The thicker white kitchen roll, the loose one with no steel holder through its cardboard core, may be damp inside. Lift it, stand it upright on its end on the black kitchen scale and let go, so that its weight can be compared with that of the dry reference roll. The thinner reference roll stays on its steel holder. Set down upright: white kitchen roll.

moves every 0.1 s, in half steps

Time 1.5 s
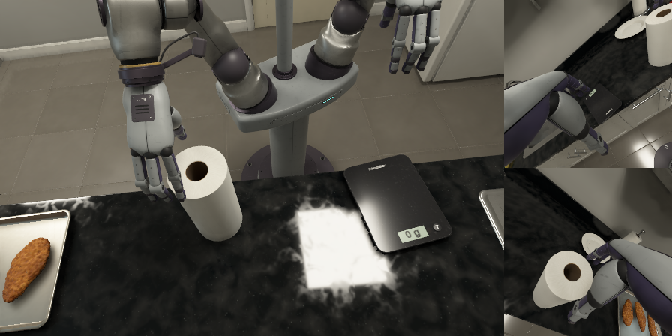C558 R455618322500600501500501400106t516488636i528615637m505616638r482616634 L557603375500600499499501600106t517512636i528385637m506384638r482384634

hold
Rt500498500i500503499m500501500
Rt500491496i501512494m500507496r500503498
Rt500482490i502520488m500514491r499512493
Rt502477485i503523482m500521485r498520487
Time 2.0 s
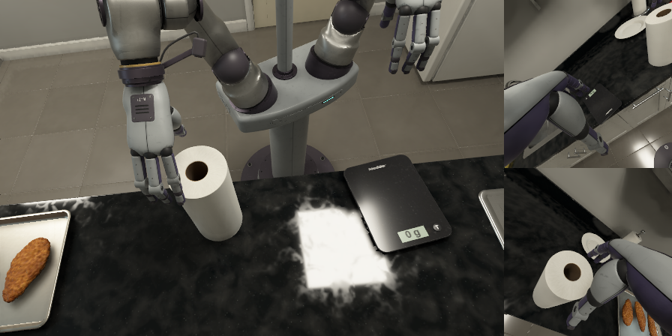C558 R455617322500600501500501400106t516478631i530626632m506623634r482620631 L557603375500600499499501600106t517512636i528385637m506384638r482384634

Rt503481484i502518483m500519484r498520485
Rt503488489r498517485
Rt498495495m500509492r499510490
Rt498498498r499506494
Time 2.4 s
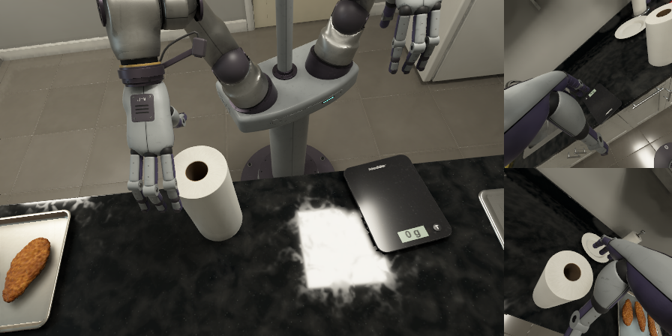C558 R455617322500600501500501400106t519460617i532644615m506641618r480642615 L557603375500600499499501600106t517512636i528385637m506384638r482384634

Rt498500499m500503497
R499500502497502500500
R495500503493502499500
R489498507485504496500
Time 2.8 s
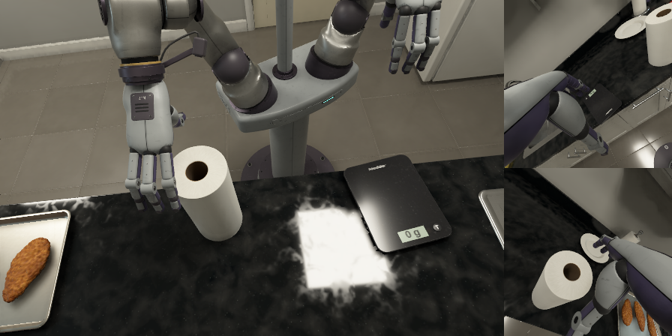C558 R455617322500600498499498400106t517459615i532644615m505646615r479646611 L557603375500600499499501600106t517512636i528385637m506384638r482384634

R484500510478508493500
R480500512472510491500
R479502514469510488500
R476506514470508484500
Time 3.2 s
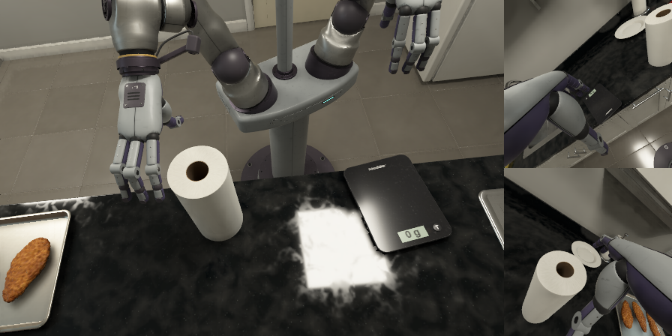C558 R451617324506597478492479403106t517459615i532644615m506646615r479646611 L557603375500600499499501600106t517512636i528385637m505384638r482384634

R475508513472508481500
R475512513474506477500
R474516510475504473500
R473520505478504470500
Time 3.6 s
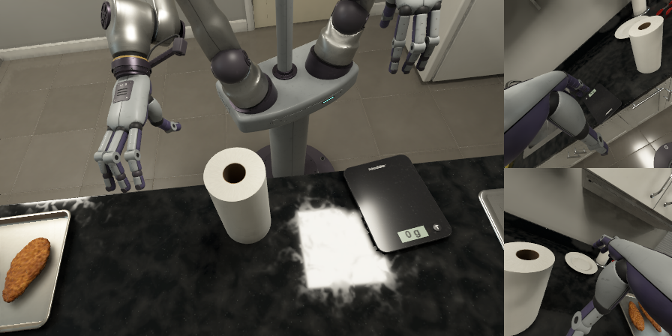C558 R446620326521589459482462409106t517459615i532644615m505646615r479646611 L557603375500600499499501600106t517512636i528385637m505384638r482384634

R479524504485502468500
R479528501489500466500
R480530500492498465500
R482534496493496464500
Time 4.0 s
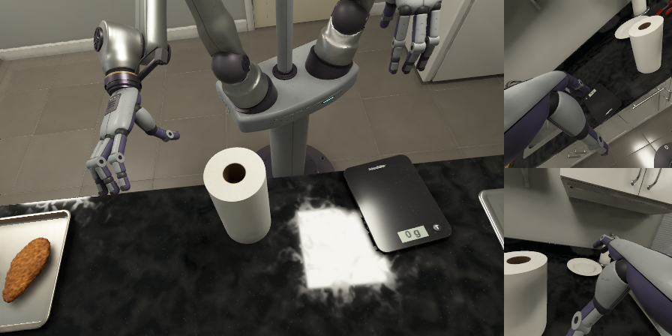C558 R442625326541577451471460413106t517459615i532644615m505646615r479646611 L557603375500600499499501600106t517512636i528385637m505384638r482384634

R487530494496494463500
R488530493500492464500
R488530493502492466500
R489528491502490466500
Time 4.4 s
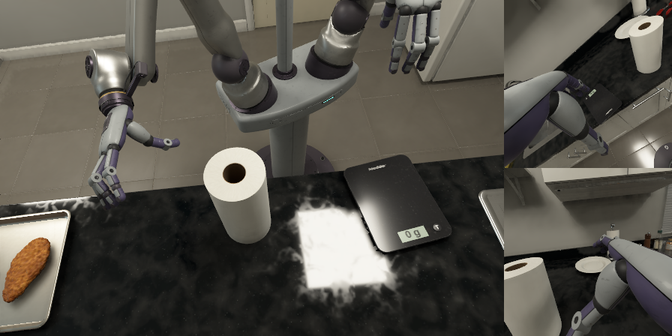C558 R440631325562562452466467412106t517459615i532644615m506646615r479646611 L557603375500600499499501600106t517512636i528385637m505384638r482384634

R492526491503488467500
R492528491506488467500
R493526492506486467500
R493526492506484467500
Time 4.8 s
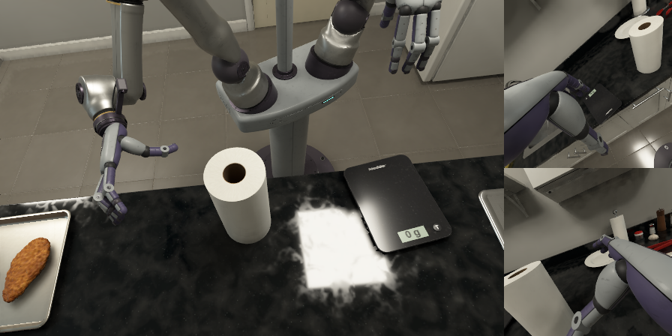C558 R439636323580545461467479408106t517459615i532644615m505646615r479646611 L557603375500600499499501600106t517512636i528385637m505384638r482384634

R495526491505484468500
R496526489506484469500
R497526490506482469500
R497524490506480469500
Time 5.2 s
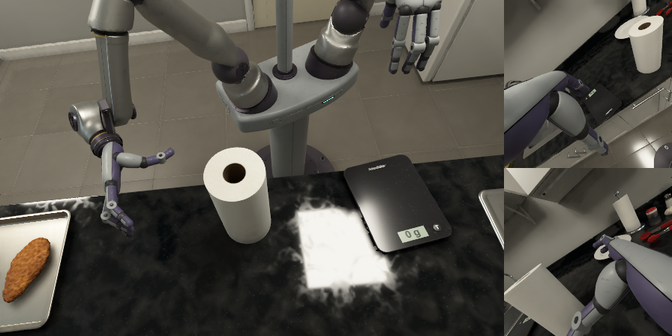C558 R439641322593525474476490403106t517459615i532644615m505646615r479646611 L557603375500600499499501600106t517512636i528385637m506384638r482384634

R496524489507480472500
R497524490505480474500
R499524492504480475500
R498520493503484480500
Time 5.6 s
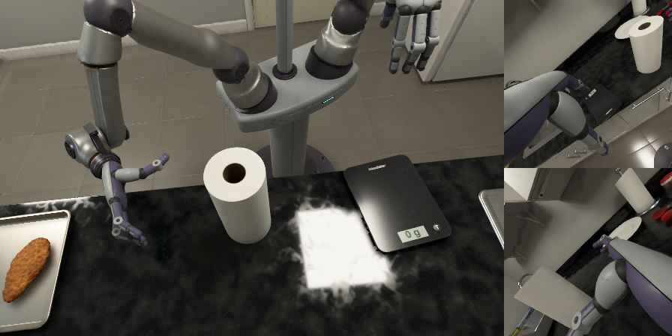C558 R439646320599507490490498401106t517459615i532644615m506646615r479646611 L557603375500600499499501600106t517512636i528385637m506384638r482384634

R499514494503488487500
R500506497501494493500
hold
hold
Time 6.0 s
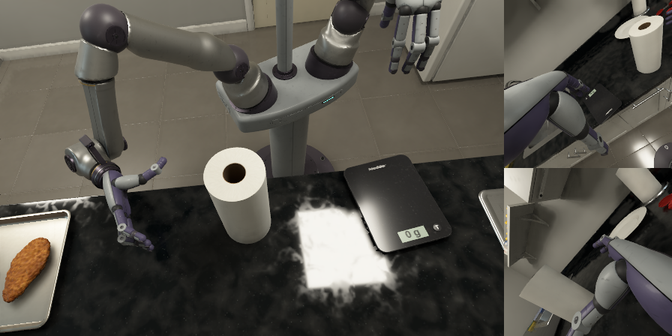C558 R438647320600500496496500400106t517459615i532644615m506646615r479646611 L557603375500600499499501600106t517512636i528385637m506384638r482384634

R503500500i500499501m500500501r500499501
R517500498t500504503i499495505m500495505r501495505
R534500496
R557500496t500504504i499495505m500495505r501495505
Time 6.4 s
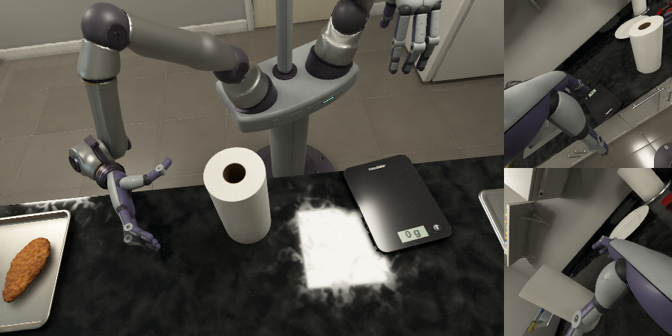C558 R442647319600500496496500400106t517462617i531640619m506642619r480642615 L557603375500600499499501600106t517512636i528385637m505384638r482384634

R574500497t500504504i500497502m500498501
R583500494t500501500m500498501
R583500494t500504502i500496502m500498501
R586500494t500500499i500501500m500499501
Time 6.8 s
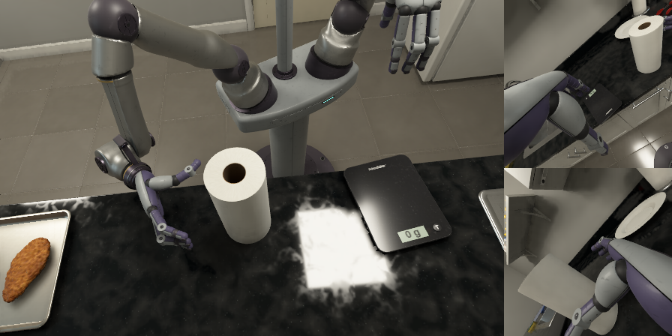C558 R460647318600500496496500400106t517465620i531637621m506639621r480639618 L557603375500600499499501600106t517512636i528385637m505384638r482384634

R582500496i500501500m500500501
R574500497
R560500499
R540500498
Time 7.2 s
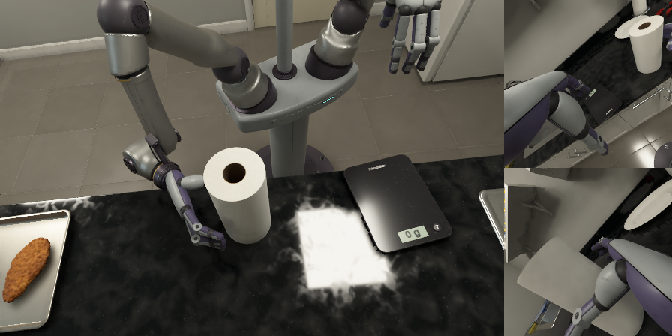C558 R474647318600500496496500400106t517465619i531638621m506639622r480639618 L557603375500600499499501600106t517512636i528385637m505384638r482384634

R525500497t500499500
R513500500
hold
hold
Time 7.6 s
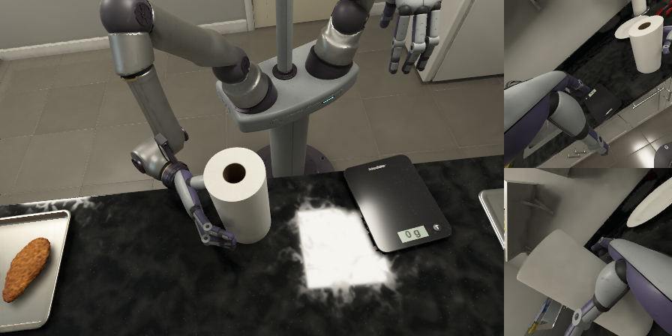C558 R479647318600500496496500400106t517464620i531638621m505639622r480639618 L557603375500600499499501600106t517512636i528385637m506384638r482384634

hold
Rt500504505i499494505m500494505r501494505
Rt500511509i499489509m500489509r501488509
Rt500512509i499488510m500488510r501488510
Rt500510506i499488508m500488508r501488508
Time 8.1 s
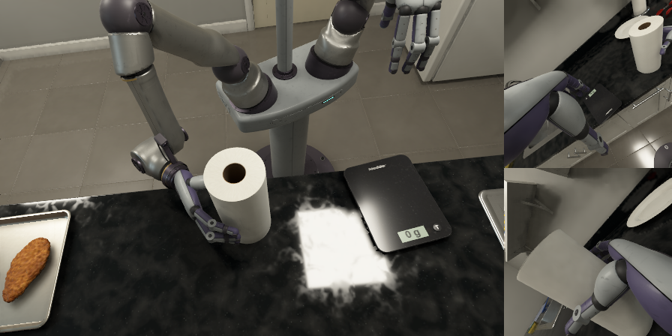C558 R479647318600500496496500400106t517475629i530626631m506627631r481627627 L557603375500600499499501600106t517512636i528385637m506384638r482384634

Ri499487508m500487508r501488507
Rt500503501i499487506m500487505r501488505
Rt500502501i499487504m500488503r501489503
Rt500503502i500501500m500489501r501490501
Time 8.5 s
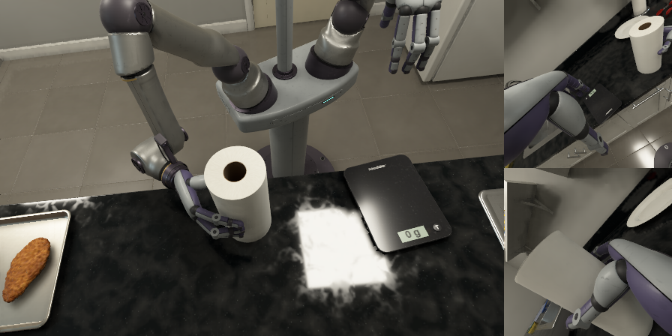C558 R479647318600500496496500400106t517480631i528611638m506611638r483612633 L557603375500600499499501600106t517512636i528385637m505384638r482384634

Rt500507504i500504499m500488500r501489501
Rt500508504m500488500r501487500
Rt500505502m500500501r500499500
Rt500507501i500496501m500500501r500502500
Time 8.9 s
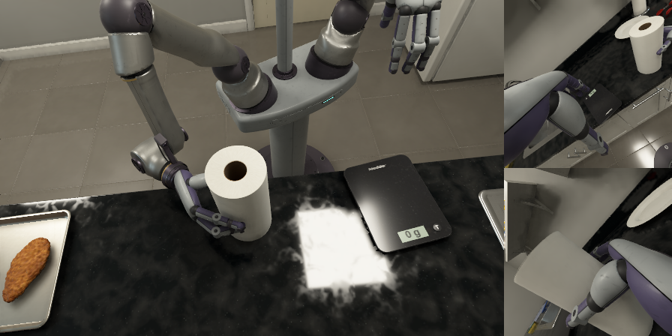C558 R479647318600500496496499400106t517483634i529616637m506607638r483605633 L557603375500600499499501600106t517512636i528385637m506384638r482384634

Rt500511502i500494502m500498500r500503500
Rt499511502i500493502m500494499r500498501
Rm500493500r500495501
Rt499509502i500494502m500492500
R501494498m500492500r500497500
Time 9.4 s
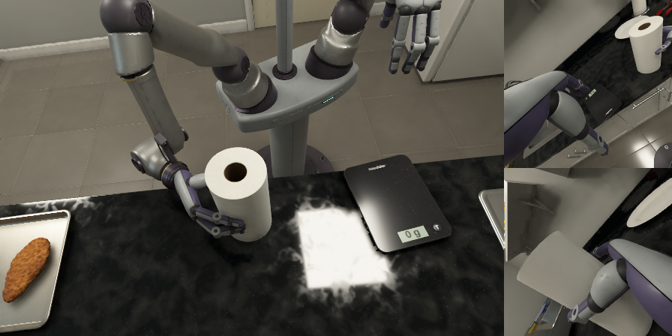C558 R479647318600500496496500400104t517488635i528611638m506606638r483606634 L557603375500600499499501600106t517512636i528385637m505384638r482384634

R503484500r500497500
R512470501500498500500
R523456503500494500500
R545448505501490498500i500496501r500496500
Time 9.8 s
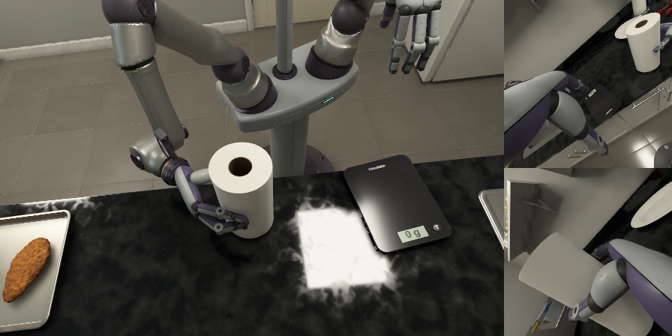C558 R482641318600500498498500400101t516490635i528610639m505605638r483605634 L557603375500600499499501600106t517512636i528385637m506384638r482384634

R568448508500486500500
R587454510500482500500
R593464512500482500500t501512504i500491500m500488499r500496500
R595472511500480500500
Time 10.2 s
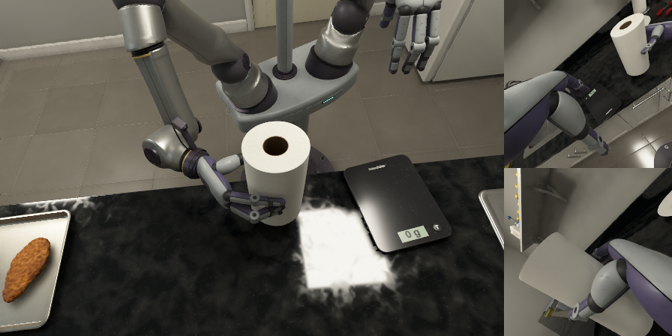C558 R500631321599500510510500401099t516490636i528606640m505603638r484603634 L557603375500600499499501600106t517512636i528385637m506384638r482384634

R598478511500480500500t501514504i500495500
R601486511500480500500
R599490509500480500500
R599494509500480500500t499512503i500497500m500489500r500496501
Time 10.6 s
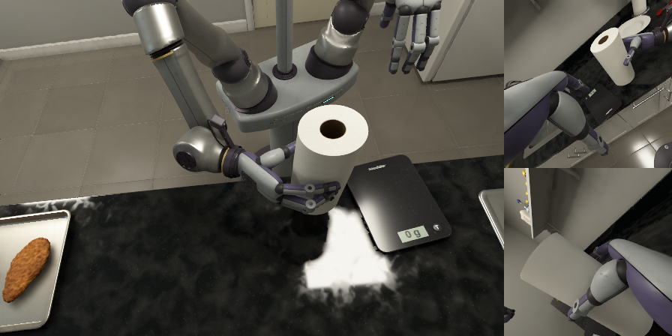C558 R521628324597500526526500403097t517490637i527605639m506603638r484603634 L557603375500600499499501600106t517512636i528385637m506384638r482384634

R601498511500480500500
R599502509500480500500
R604508510500480500500
R600512512500480500500i501498500r500498500
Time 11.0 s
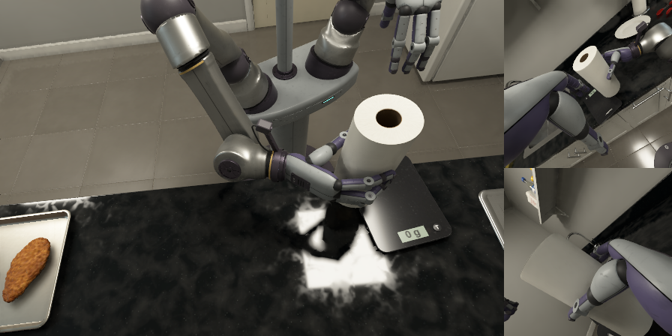C558 R544628327591501541541500409096t517491637i527604639m506602638r484602634 L557603375500600499499501600106t517512636i528385637m506384638r482384634

R595518511501480498500
R583526507501484498500
R565530505500488500500i501498500r499497500
R542528505500492500500i501497501r499497500
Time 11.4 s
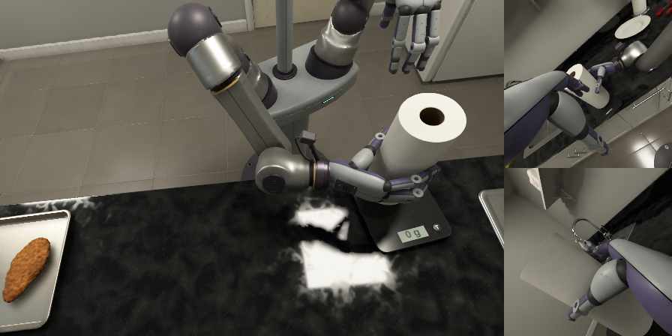C558 R560632329586500552552500414096t517491637i527604638m505603638r484602634 L557603375500600499499501600106t517512636i528385637m505384638r482384634

R523524503i501497501r499497500
R507516501500500500500i501498500r499497500
Ri501498500r499497500
Ri501498500r499497500
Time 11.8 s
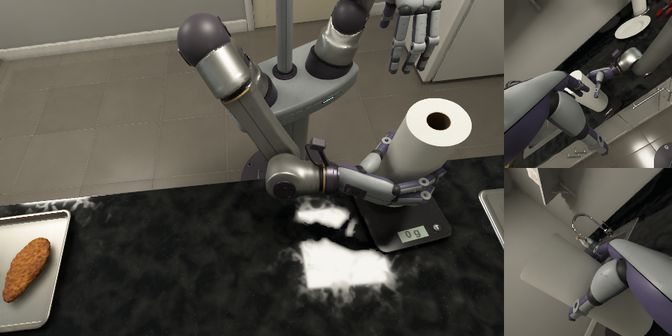C558 R565637330584500554554500416096t517491637i527604638m506602638r484602634 L557603375500600499499501600106t517512636i528385637m506384638r482384634

Ri501498501r499497500
R500500500i501498501r499497500
R498502499i501498500r499497500
R496506499500500497500i501497500r499496500
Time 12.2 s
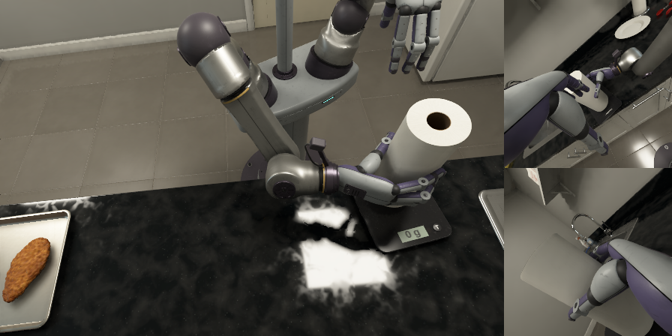C558 R565637330584500554554500416096t517491637i527604639m505602638r484602634 L557603375500600499499501600106t517512636i528385637m505384638r482384634

R494514498501500493500i502498500r499496500
R492522497502500491500i502498501r499496500
R494524498502500494500i502498501r499496500
R497518500i502498500r499496500
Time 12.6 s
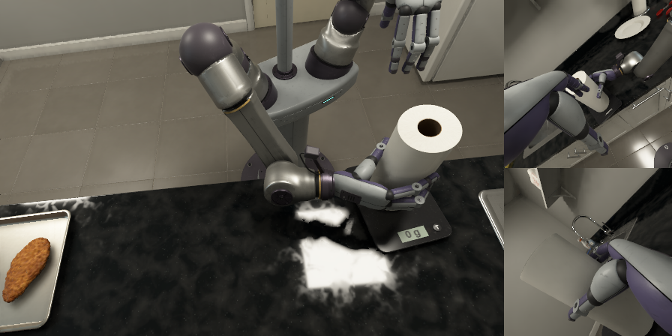C558 R563641330584495554554498416096t517491637i527604639m505602638r484602634 L557603375500600499499501600106t517512636i528385637m506384638r482384634

R500514500i502498500r499496501
R500510500i502498500r499496501
Ri502498500r499497500
R500504500i502498500r499498500
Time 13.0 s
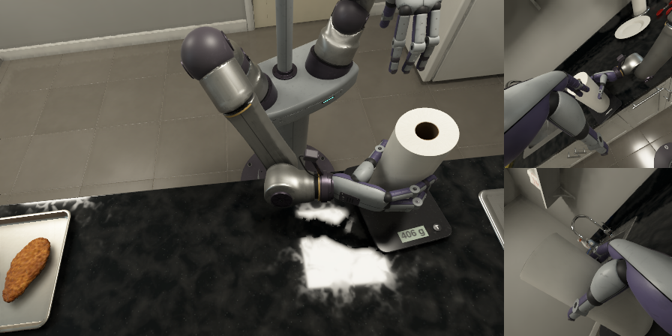C558 R563643330584495554554498416096t518491637i527604639m506602638r484602634 L557603375500600499499501600106t517512636i528385637m506384638r482384634

Rt498511502i502498500r499498500
Ri502498501r499497500
Ri502498501r499497500
R500500500500500500500i502498501r499497500
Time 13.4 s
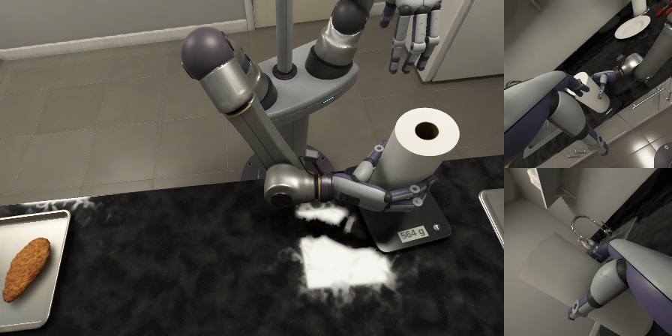C558 R563643330584495554554498416095t518491637i527604639m505602638r484602634 L557603375500600499499501600106t517512636i528385637m505384638r482384634

Ri502498500r499497500
Ri503498500r499497500
Ri503498500r499497500
R500500500i503498500r499497500
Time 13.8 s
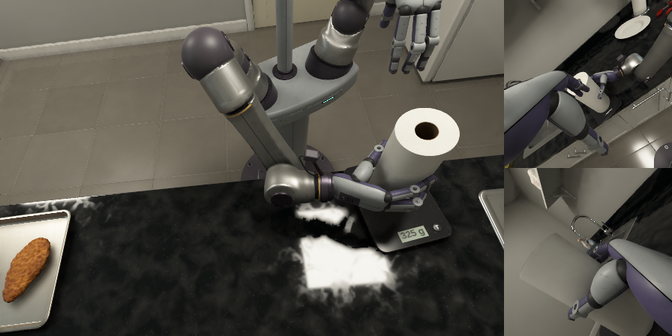C558 R563643330584495554554498416095t517491637i527604639m506602638r484601634 L557603375500600499499501600106t517512636i528385637m506384638r482384634

Rt497511502i503498500r499497500
Ri503498500r499497500
Ri503498501r499497500
Rt498508502i502499501m500493500r499498500
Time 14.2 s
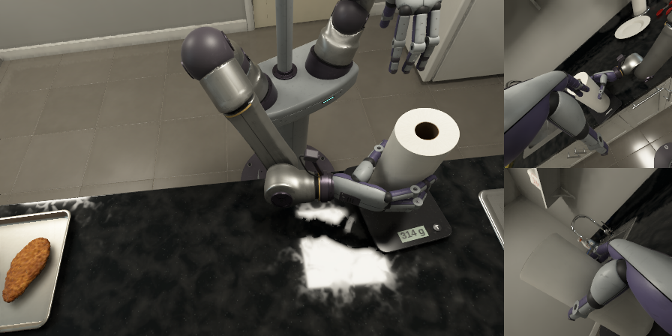C558 R563643330584495554554498416095t517491637i527603638m506602638r484601634 L557603375500600499499501600106t517512636i528385637m505384638r482384634

Rt500502501i501500500m500498500r500499500
Rt500499500m500501500r500501500
Ri500501500m500501500r500501500
Rt501500500i500502500m500502500r500502500
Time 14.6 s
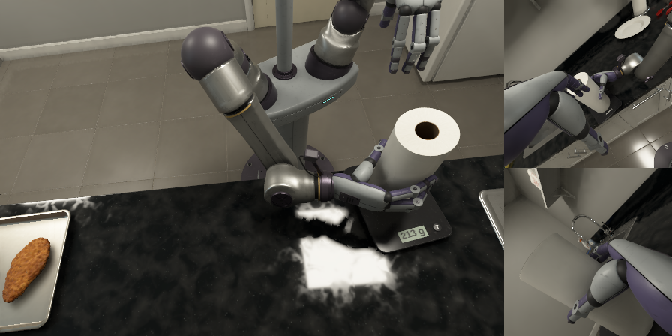C558 R563643330584495554554498416100t517488636i527604638m505604638r484603634 L557603375500600499499501600106t517512636i528385637m506384638r482384634

Rt500499500i500503500m500502500r500502500
Rt500496498i500504500m500508500r499506500
Rt499489494i501513496m500517497r499516497
Rt499486492i502517493m500517494r498517496
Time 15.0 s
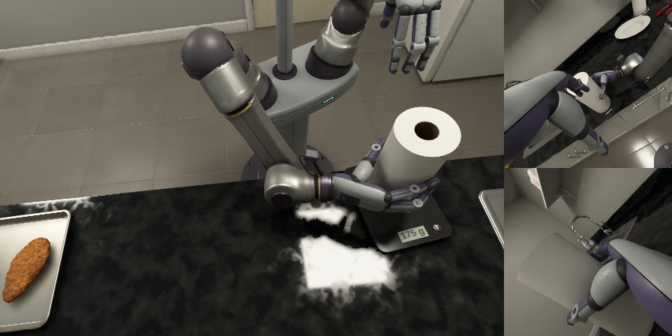C558 R563643330584495554554498416106t517485635i528609638m505610638r483608634 L557603375500600499499501600106t517512636i528385637m505384638r482384634

Rt500486491i502517491m500516491r498517493
Rt499493495i501511493m500510493r499511494
Rt500500499r499508495
R498500499
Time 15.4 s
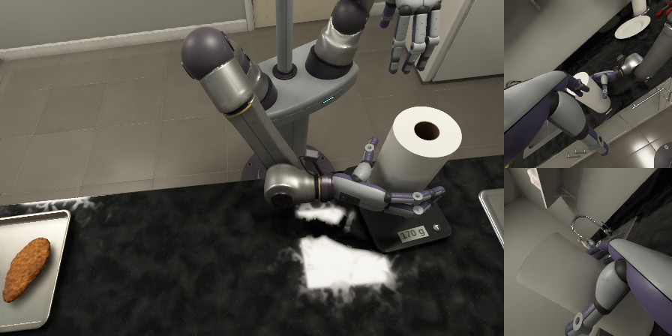C558 R563643330584495554554498416106t517471626i530628629m505629629r481628626 L557603375500600499499501600106t517512636i528385637m506384638r482384634

R492502494
R483504489
R469502481
R455498473
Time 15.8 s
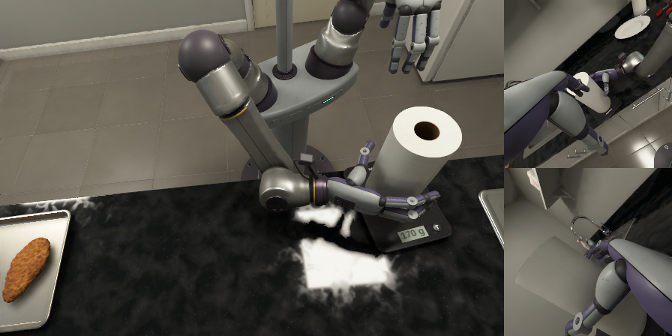C558 R560643327584495554554498416106t517473627i530629628m505630629r481631625 L557603375500600499499501600106t517512636i528385637m506384638r482384634

R443494463
R437492458
R432488457
R434484458
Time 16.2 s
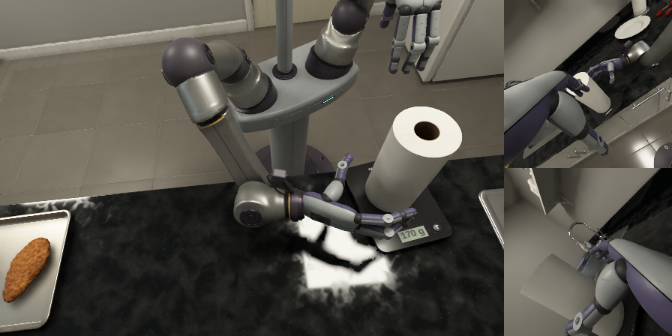C558 R546641318584495554554498416106t517473627i530629628m505630629r481631625 L557603375500600499499501600106t517512636i528385637m506384638r482384634

R438482462
R449482468
R466486478
R480490487
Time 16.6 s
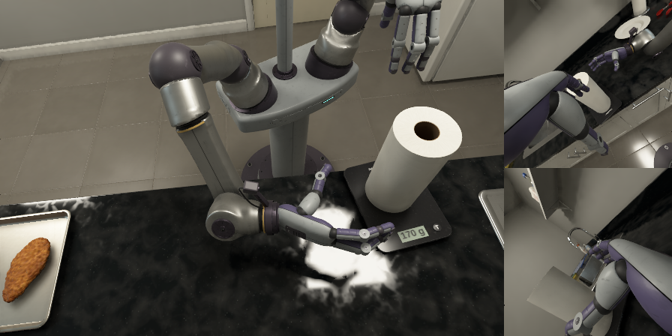C558 R535638311584495554554498416106t517473627i530629628m505630629r481631625 L557603375500600499499501600106t517512636i528385637m506384638r482384634

hold
hold
hold
hold
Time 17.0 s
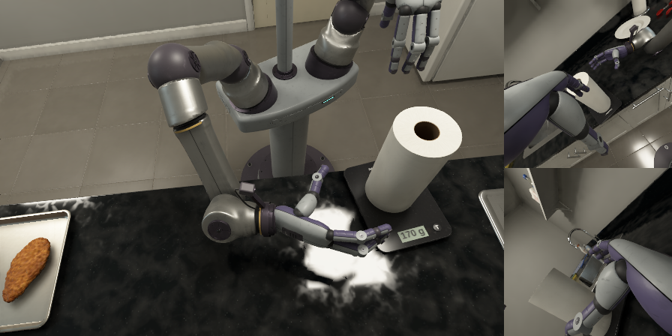C558 R534637311584495554554498416106t517473627i530629628m506630629r481631625 L557603375500600499499501600106t517512636i528385637m506384638r482384634

hold
hold
hold
hold
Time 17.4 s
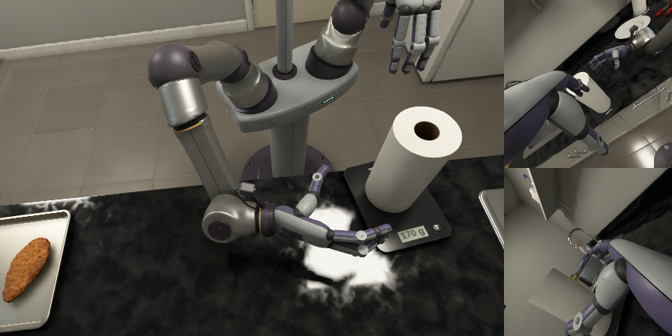C558 R534637311584495554554498416106t517473627i530629628m506630629r481631625 L557603375500600499499501600106t517512636i528385637m505384638r482384634

hold
hold
hold
hold
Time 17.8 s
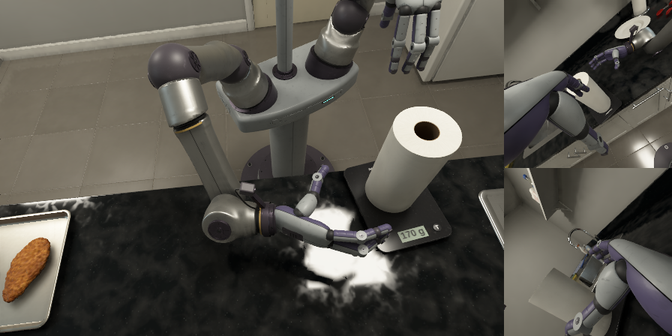C558 R534637311584495554554498416106t517473627i530629628m505630629r481631625 L557603375500600499499501600106t517512636i528385637m506384638r482384634

done
